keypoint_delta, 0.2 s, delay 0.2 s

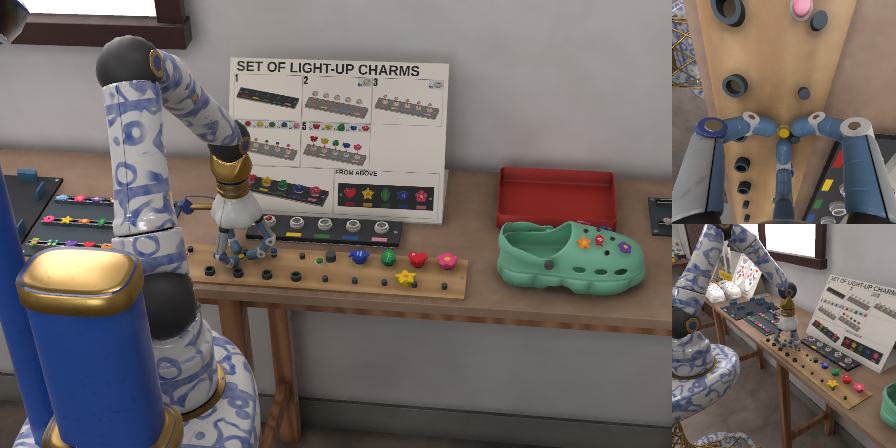R -229 1235 1645, -1 100 -1, 54 1 84, 19, tips 0 -18 133, 15 9 133, -15 8 133. Base. Camera 1236, -3 58 82, 100 4 0

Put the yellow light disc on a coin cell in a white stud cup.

R500502500503501505497500496t500504500i497499500m503499500
